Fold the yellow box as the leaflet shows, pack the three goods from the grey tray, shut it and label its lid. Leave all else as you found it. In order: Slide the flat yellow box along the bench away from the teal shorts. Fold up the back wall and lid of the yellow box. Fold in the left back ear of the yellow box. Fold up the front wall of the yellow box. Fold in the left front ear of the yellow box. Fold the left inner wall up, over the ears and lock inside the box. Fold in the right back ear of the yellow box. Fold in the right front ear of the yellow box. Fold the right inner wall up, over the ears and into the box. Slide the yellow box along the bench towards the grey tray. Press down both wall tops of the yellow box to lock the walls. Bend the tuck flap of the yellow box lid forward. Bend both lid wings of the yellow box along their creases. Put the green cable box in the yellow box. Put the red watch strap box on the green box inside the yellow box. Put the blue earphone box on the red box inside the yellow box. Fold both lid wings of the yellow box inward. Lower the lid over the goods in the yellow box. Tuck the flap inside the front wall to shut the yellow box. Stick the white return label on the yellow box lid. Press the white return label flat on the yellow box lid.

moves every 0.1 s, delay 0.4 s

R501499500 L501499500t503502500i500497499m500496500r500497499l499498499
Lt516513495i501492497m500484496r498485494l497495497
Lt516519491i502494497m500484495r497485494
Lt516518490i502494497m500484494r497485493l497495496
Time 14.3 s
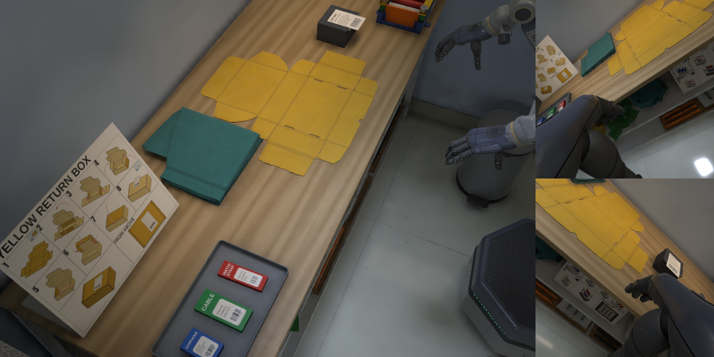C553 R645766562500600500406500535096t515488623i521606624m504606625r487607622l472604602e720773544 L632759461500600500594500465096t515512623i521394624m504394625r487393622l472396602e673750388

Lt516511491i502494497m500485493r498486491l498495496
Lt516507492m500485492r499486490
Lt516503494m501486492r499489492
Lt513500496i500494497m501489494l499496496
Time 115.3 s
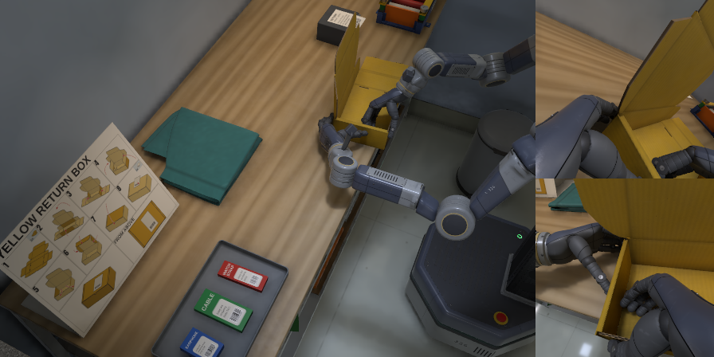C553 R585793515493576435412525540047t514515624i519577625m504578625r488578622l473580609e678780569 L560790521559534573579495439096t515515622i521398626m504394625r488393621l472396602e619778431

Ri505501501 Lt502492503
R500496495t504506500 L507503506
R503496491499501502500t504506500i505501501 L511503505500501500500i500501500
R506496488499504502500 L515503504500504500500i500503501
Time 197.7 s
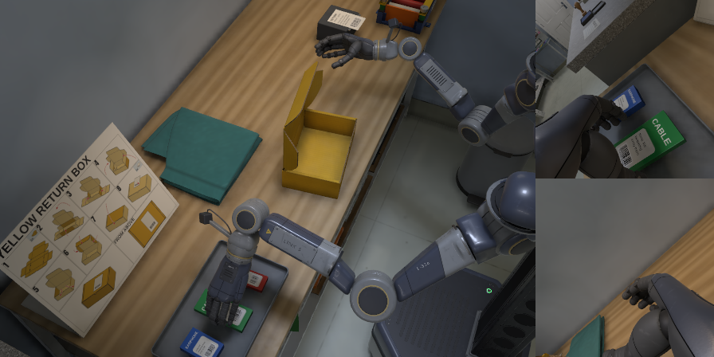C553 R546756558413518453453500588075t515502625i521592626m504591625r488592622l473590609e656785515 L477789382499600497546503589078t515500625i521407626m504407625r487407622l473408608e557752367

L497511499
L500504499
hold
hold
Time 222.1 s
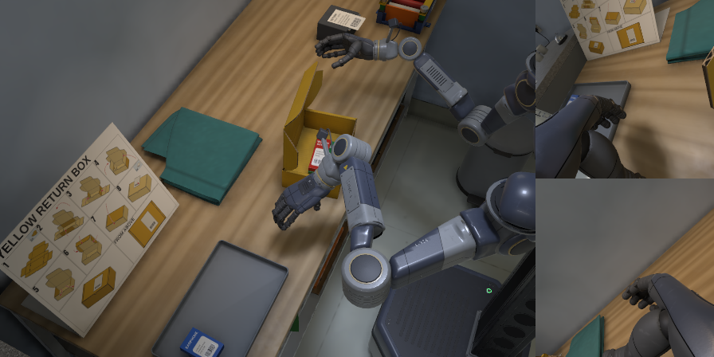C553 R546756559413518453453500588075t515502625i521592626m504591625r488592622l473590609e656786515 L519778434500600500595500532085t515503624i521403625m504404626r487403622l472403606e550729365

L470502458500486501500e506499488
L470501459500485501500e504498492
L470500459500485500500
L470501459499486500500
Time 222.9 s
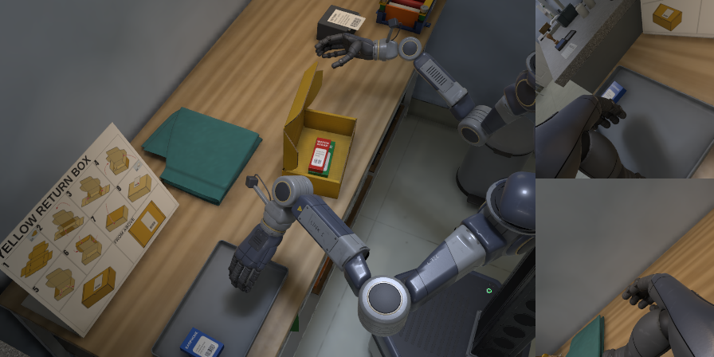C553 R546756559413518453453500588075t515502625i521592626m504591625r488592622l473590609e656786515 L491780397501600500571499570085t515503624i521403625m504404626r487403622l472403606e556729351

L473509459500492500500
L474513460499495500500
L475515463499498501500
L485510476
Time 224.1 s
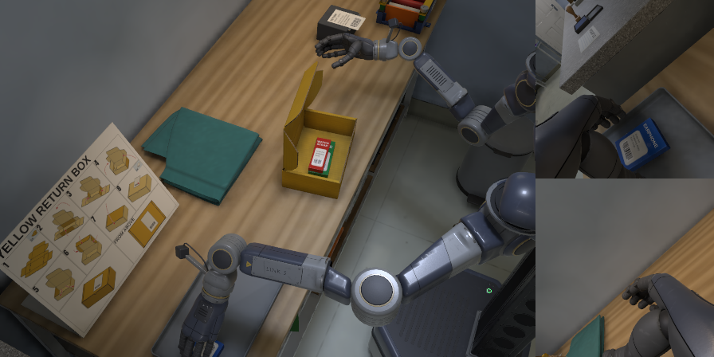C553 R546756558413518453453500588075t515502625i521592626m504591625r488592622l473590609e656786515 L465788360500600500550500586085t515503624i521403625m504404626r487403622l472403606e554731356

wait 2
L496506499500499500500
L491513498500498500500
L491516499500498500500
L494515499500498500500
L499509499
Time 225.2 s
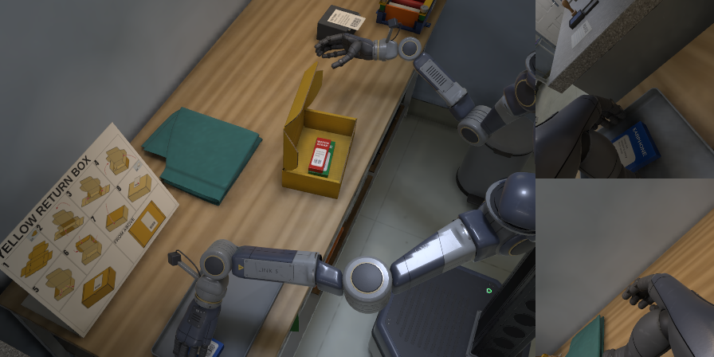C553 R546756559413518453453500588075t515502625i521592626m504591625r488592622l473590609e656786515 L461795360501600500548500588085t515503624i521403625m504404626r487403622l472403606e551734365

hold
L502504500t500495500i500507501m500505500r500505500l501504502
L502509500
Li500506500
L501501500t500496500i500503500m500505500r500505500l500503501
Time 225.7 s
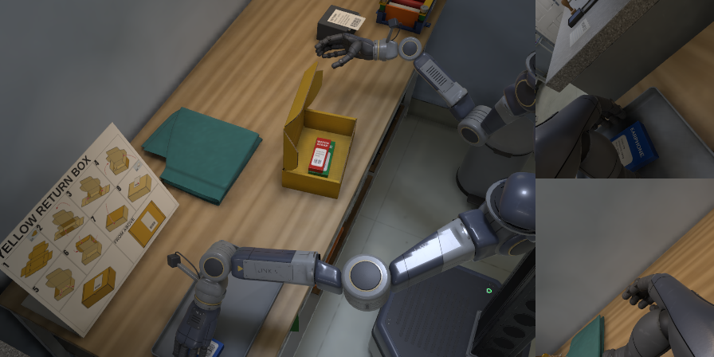C553 R546756558413518453453500588075t515502625i521592626m504591625r488592622l473590609e656786515 L461796360500600500548500588085t515503624i521403625m504404626r487403622l472403606e551734365

Lt500496500i500503500m500505500r500505500l500503501
Lt500496500i500505500m500505500r500505500l500506501
Lt500496500i500504500m500505500r500505500l500508501
Lt500496500i500504500m500505500r500505500
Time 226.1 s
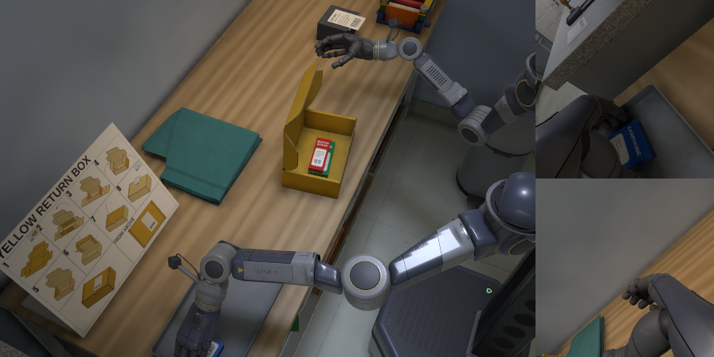C553 R546756558413518453453500588075t515502625i521592626m504591625r488592622l473590609e656786515 L461798360500600500548500588074t515499625i521410626m504408625r487408622l473406608e551735366

Lt500496500i500504500m500505500r500505500l500505500
L502498500t500496500i500504500m500505500r500505500l500505500
Lt500496500i500505500m500505500r500505500l500505500
Lt500496500i500505500m500505500r500505500l500505500
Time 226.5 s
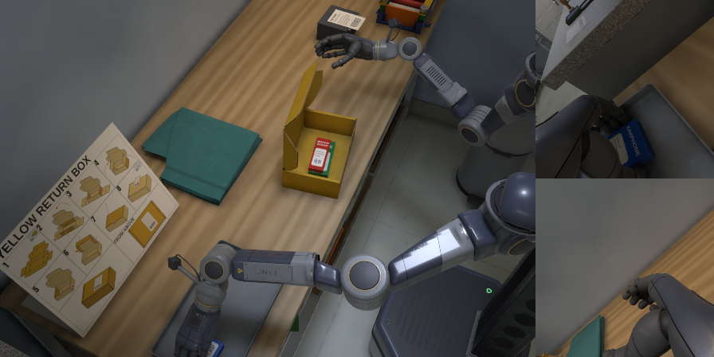C553 R546756558413518453453500588075t515502625i521592626m504591625r488592622l473590609e656786515 L461799360500600500548500588065t515494625i521415626m504414625r487413622l473413609e551735366

Lt500496500i500505500m500505500r500505500l500505500
Lt500501500i500505500m500501500r500505500l500505500
Lt500498500i500501500m500501500r500502500l500503500
Lt500491499i500503499m500501499
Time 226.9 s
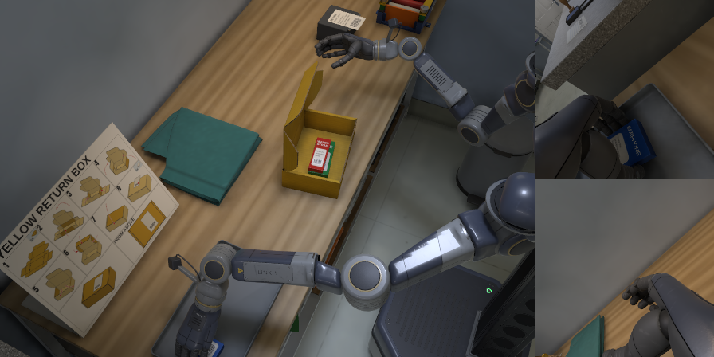C553 R546756558413518453453500588075t515502625i521592626m504591625r488592622l473590609e656786515 L461798360500600500548500588055t515490625i521419626m504420626r487420622l473420609e551735366

Lt500484499i500505499m500503499r500501500
Lt500483498i500507499m500504499
Lt500484498i500508499m500506499
L503494502i500509499r500503499l500502500e500495499
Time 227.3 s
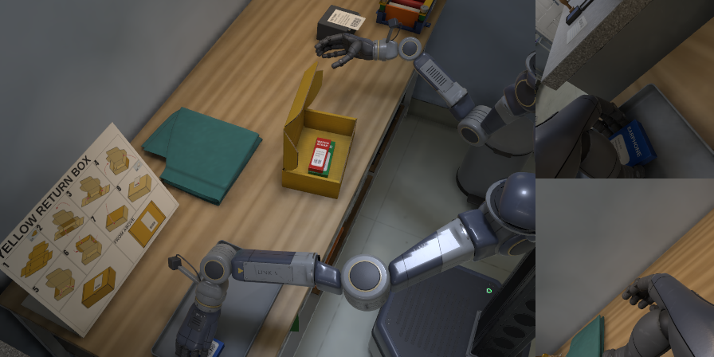C553 R546756558413518453453500588075t515502625i521592626m504591625r488592622l473590609e656786515 L461798360500600500548500588053t515491625i521423626m504423626r487424622l473426609e551735366

L506484506e501491493
L510475512e502489489
L515472519
L519473526500502500500
L524476533500504500500
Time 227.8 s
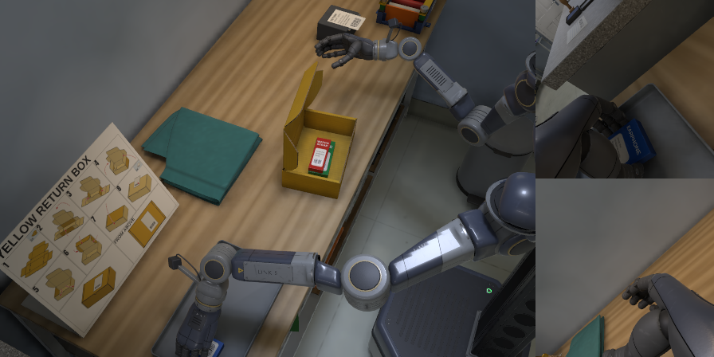C553 R546756558413518453453500588075t515502625i521592626m504591625r488592622l473590609e656786515 L461798360500600500548500588049t516487624i521423625m504423625r487423622l473426609e551734365

L528481537500506500500e504493489
L530486539500509500500
L532490540500511499500
L533495542501513499500e503501495
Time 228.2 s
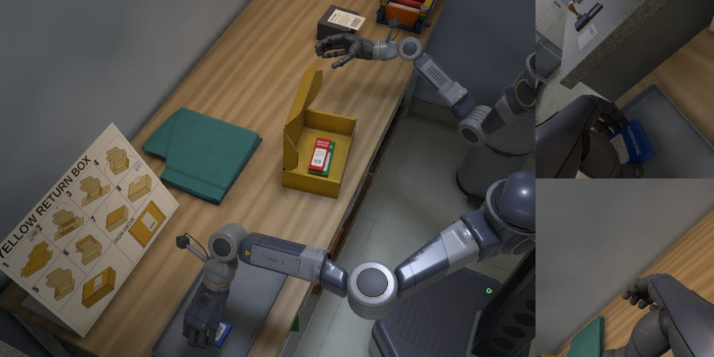C553 R546756558413518453453500588075t515502625i521592626m504591625r488592622l473590609e656785515 L467787368500600500549501587049t516488624i521423625m504423625r487424621l473428609e552730359

L534497542501515499500e502501497
L534497541500515499500e500502501
L534497541500515500500e498502504
L534498542500515500500e496502508
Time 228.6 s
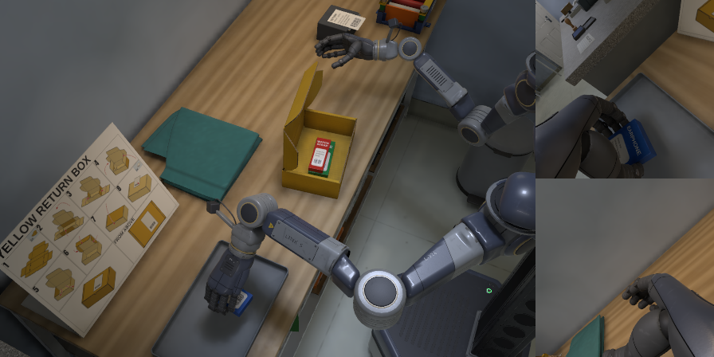C553 R546756558413518453453500588075t515502625i521592626m504591625r488592622l473590609e656786515 L478781383499600499558501582049t516488624i521423625m504423625r487424621l473428609e554729354

L533497542501514499500e495502510
L533497541501514499500e494502513
L533497541500515500500e493501515
L534498541500515500500e492500518
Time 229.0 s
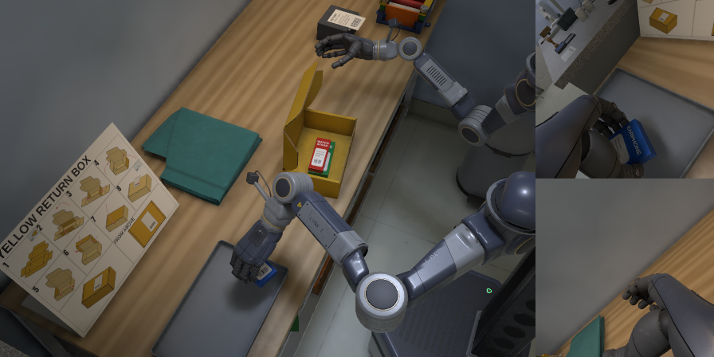C553 R546756558413518453453500588075t515502625i521592626m504591625r488592622l473590609e656786515 L494779403499600499576501565049t516488624i521423625m504423625r487424621l473428609e555729353

L534498541500514499500e491500522
L533497541500514499500t499484498r501502500e491501525
L533497541500515500500e492501527
L534497540500515500500e492498528
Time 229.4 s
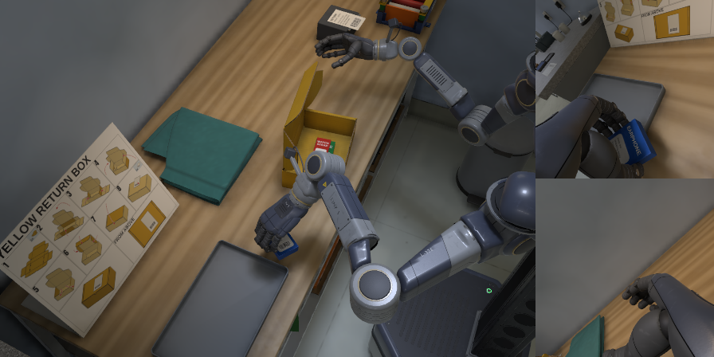C553 R546756559413518453453500588075t515502625i521592626m504591625r488592622l473590609e656785515 L509778422499600500589501546049t516488624i521423625m504423625r487424621l473428609e552730358

L534497540501515500500e493498530
L533497541501514500500e494499532
L530497542500514500500
L526498542500514500500
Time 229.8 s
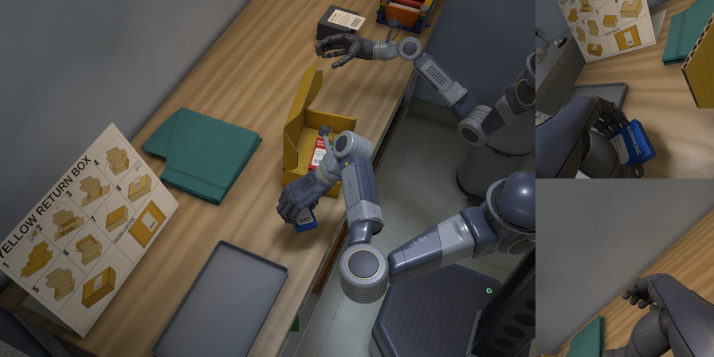C553 R546756559413518453453500588075t515502625i521592626m504591625r488592622l473590609e656785515 L524778441500600499597501525049t515488624i521423625m504423625r488423622l473428609e549730369

L520499544500513499500e500498538
L513499546500511499500e502497539
L505500548501510500500e504497537
L499501550501510500500e506497536
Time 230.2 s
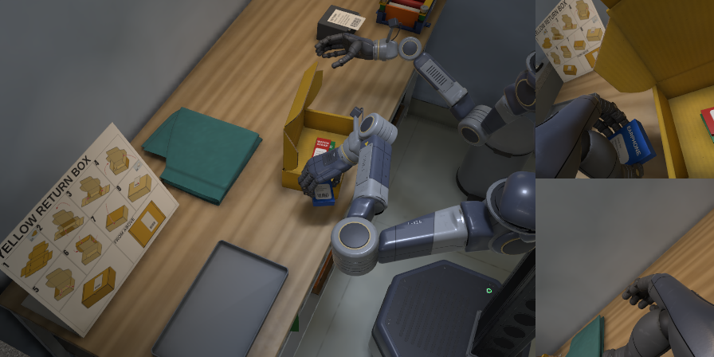C553 R546756559413518453453500588075t515502625i521592626m504591625r488592622l473590609e656785515 L538777459499600500600501503049t515488624i521423625m504423625r488423622l473428609e546729384

L496501550501509500500e508497536
L495501551501509501500e511498538
L495500541501507501500
L497499519
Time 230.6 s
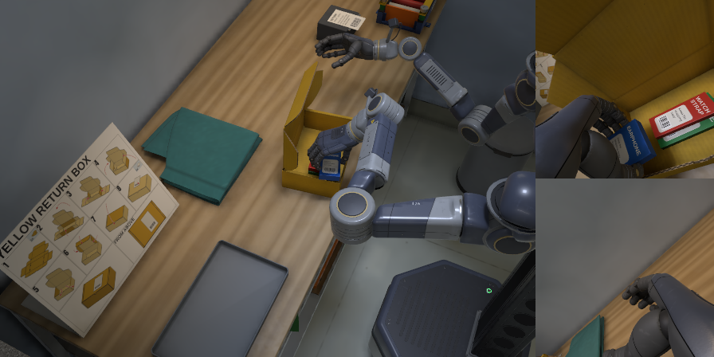C553 R546756559413518453453500588075t515502625i521592626m504591625r488592622l473590609e656785515 L544777480500600500599500485049t515488624i521423625m504423625r488423622l473428609e547728401

L499499502501501500500
hold
hold
L500499499
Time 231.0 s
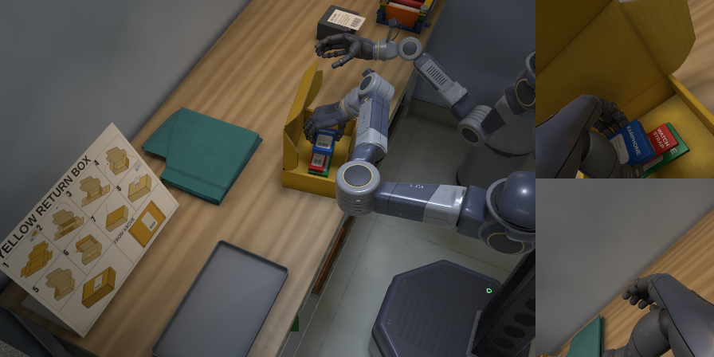C553 R546756559413518453453500588075t515502625i521592626m504591625r488592622l473590609e656786515 L542778500500600499596500473049t515488624i521423625m504423625r488423622l473428609e551727417

L500500500
L499510500
L498521499
L498524499
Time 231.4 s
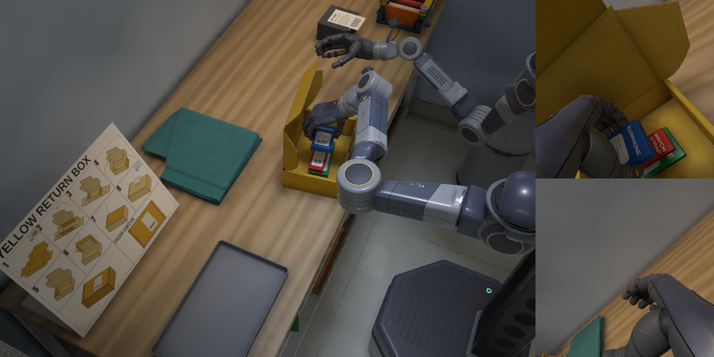C553 R546756559413518453453500588075t515502625i521592626m504591625r488592622l473590609e656786515 L542777503500600500596500471049t515488624i521423625m504423625r488423622l473428609e551727417

L498520499
L499515499e501504500
L500511499
L501506498
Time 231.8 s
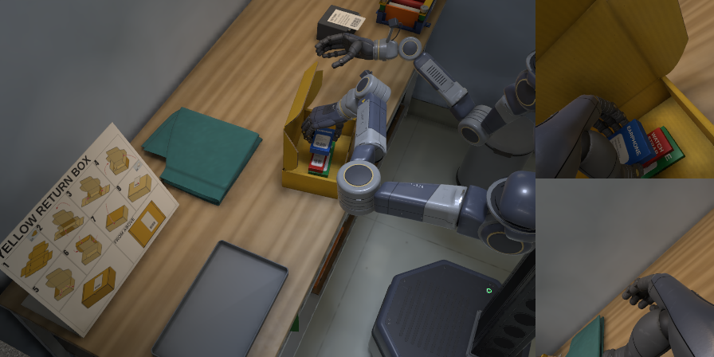C553 R546756559413518453453500588075t515502625i521592626m504591625r488592622l473590609e656786515 L541782503500600500596500471049t515488624i521423625m504423625r488423622l473428609e552730417

hold
L500499499
hold
Rt500502500i500497500m500496500r500497500l500497501 Lt500487499i499506499m500504499
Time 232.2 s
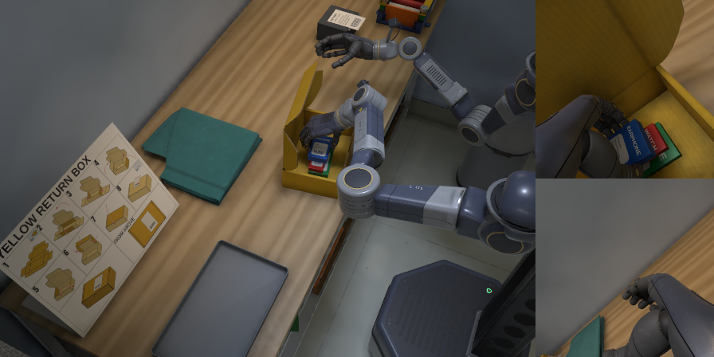C553 R546756559413518453453500588075t515502625i521592626m504591625r488592622l473590609e656785515 L540790503500600500596500471049t515488624i521423625m504423625r488423622l473428609e552733417

Rt500511500i500489500m500488500r500489500l500489500 Lt500495500i500502500m500502500r500501500
Ri500489500m500488500r500488500l500489500 Lt500501500i500499500m500499500r500499500l500499500
Rt500511500i500489500m500488500r500488500 Lt500502500i500498500m500498500r500498500l500498500
Rt500510500i500488500m500488500r500488500l499491499 Lt500503500i500497500m500496500r500496500l500496500
Rt500510500i500488500m500488500r500488500l500490500 Lt500503500i500496500m500496500r500495500l500495500
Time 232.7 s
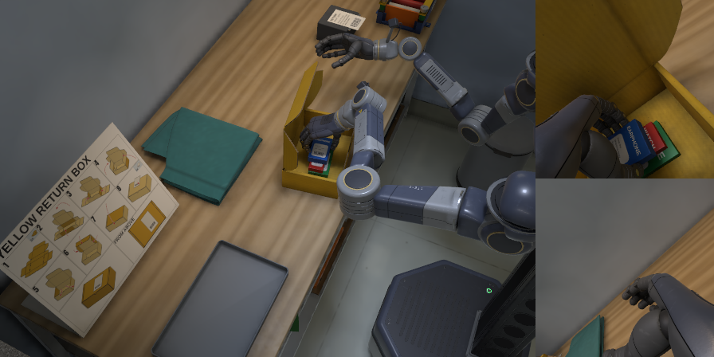C553 R546756559413518453453500588072t515503625i521590626m504589625r488591622l473588609e656785515 L540791503500600500596500471050t515488624i521423625m504423625r488423622l473428609e552733417

Rt500510500i500489500m500495500r500493500l500495500 Lt500509500i500488500m500488500r500487500l500483499
Rt500509500m500495500r500494500l500496500 Lt500506500
Rt500506499i500495499 Ll500489499
Rt500501500i500499500m500498500
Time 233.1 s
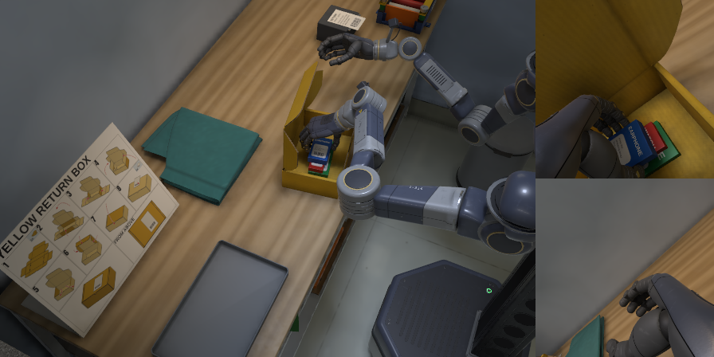C553 R546756559413518453453500588043t515516625i521575626m504573625r488575622l472575609e656785515 L540791503500600500596500472055t515491624i521421625m504420626r488420622l473425609e552733417

Rt500507498i500496499m500499499
Rt501517495i499491497m500496498 Ll500498500
Rt500503500i500499500m500499500 L501497498
Rt499496501i500504501m500500501 L503481495501499500500
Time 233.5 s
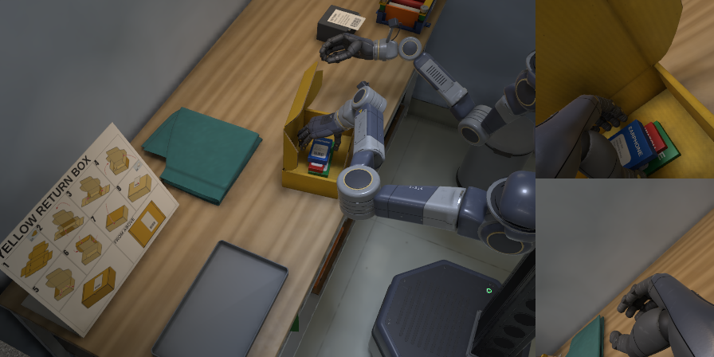C553 R546756559413518453453500588025t515526624i521566625m504567625r488567622l472569609e656785515 L540791503500600500596500472073t515497624i521409625m504409626r488408622l473409608e552733417

L506464491503499500500
L507464483506498499500e491488481
L506472474510497498500e489495468
L505482466514496497500e489506453
R500499498 L504489461516495496500e493515446
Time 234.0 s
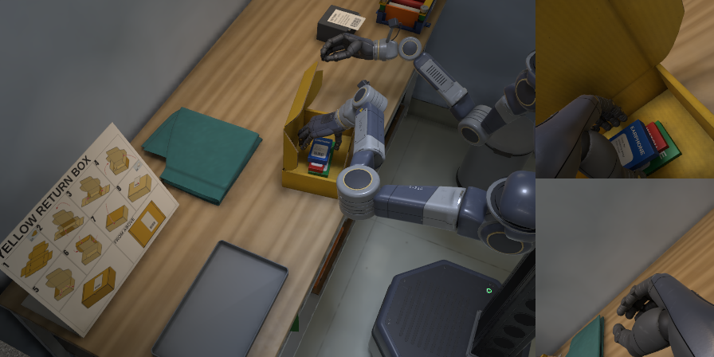C553 R546756559413518453453500588017t515533623i521563625m504565625r488567622l472569609e656785515 L541787503500600501596500472073t515498624i521409625m504409626r488408622l473409608e552732417

R501499495500499500500 L504492459517495496500e498518441
R502501493500498500500 L505493459518495496500e505520440
R503501492 L505493460517494497500e511522441
R503501491501498500500 L503493463517494497500e518523445
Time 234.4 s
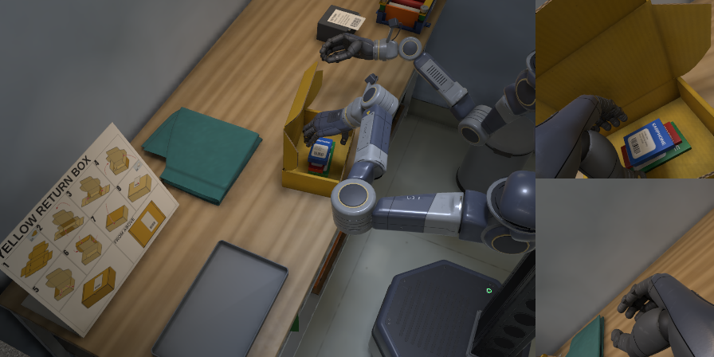C553 R547756559413518453453500588023t515528624i521566625m504566625r488567622l472569609e656786515 L543775493502599516597502477073t515498624i521409625m504409626r488408622l473409609e547730402

R503502491 L499493469517493498500e522524451
R503502492500498501500 L495493474516492500500e524524460
R502501495 L491493480515491502500e524523469
L488493485515490503500e524523476
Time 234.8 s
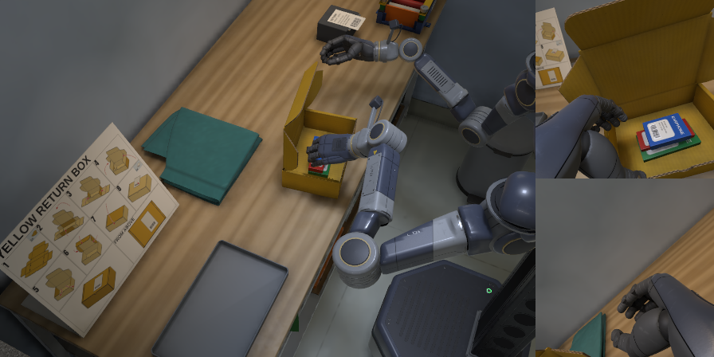C553 R547757556414518452451500587023t515528624i521566625m504566625r488567622l472569609e657786514 L545771476504591542599502486073t515498624i521409625m504409626r488408622l473409609e549739376

L487493487515490503500
L488494486515490503500
R501499499 L487494486515490503500
L487494487516490503500
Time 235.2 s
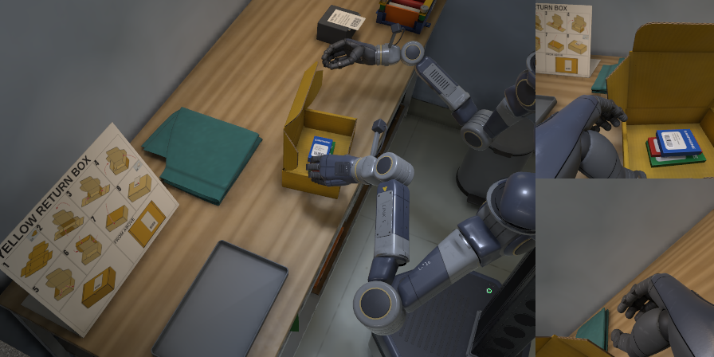C553 R548757553415517450449500586023t515528624i521566625m504566625r488567622l472569609e658787512 L543767465498577564600504498073t515498624i521409625m504409626r488408622l473409609e560749357

L487494487516489503500e530525494
L487494487515489503500
L487494487515490503500
L487494488515490503500
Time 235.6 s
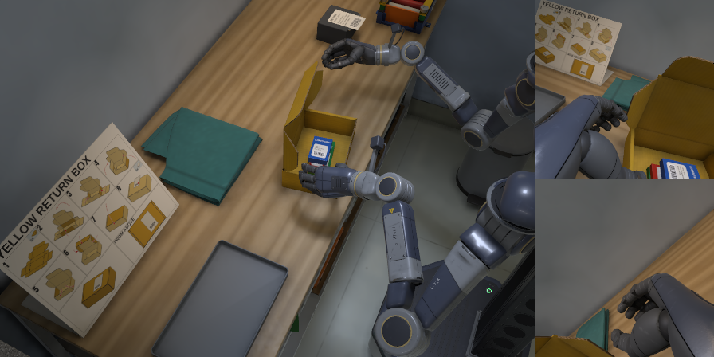C553 R548757553415517449449500586023t515528624i521566625m504566625r488567622l472569609e658787512 L536764460484560579599507515073t515498624i521409625m504409626r488408622l473409609e572761349

L485494488515490503500
L481495489513491502500
L473496490510494502500e505507507
L466497492507497502500
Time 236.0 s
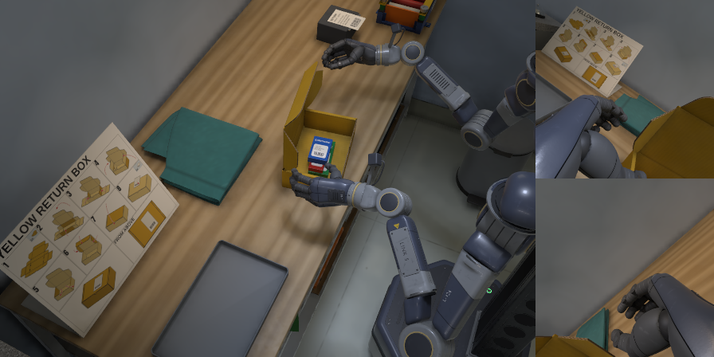C553 R548757553415517449449500586023t515528624i521566625m504566625r488567622l472569609e658787512 L530761455470542586595506530073t515498624i521409625m504409626r488408622l473409609e586772348

L476498495
L492499498501500500500
hold
L502499499
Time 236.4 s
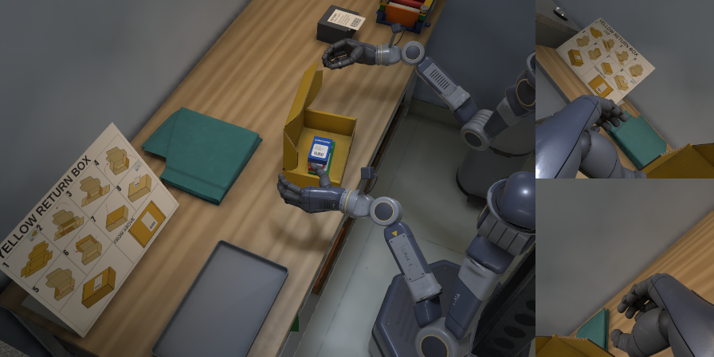C553 R548757553415517449449500586023t515528624i521566625m504566625r488567622l472569609e658787512 L521758450457522588590501544073t515498624i521409625m504409626r488408622l473409609e595779352

hold
hold
L501501500
L500501500
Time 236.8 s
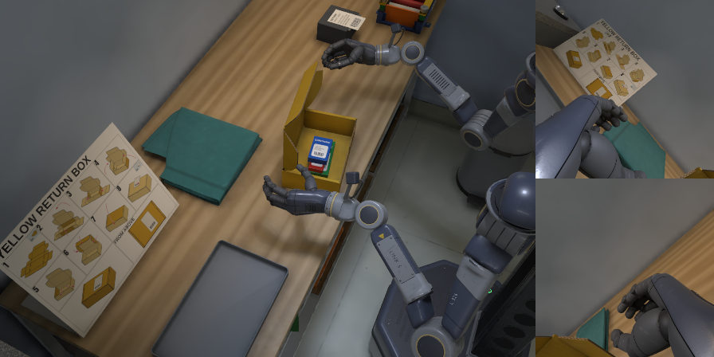C553 R548757553415517449449500586023t515528624i521566625m504566625r488567622l472569609e658787512 L513757449456517588589500545073t515498624i521409625m504409626r488408622l473409609e593778352

hold
L501500499
hold
hold
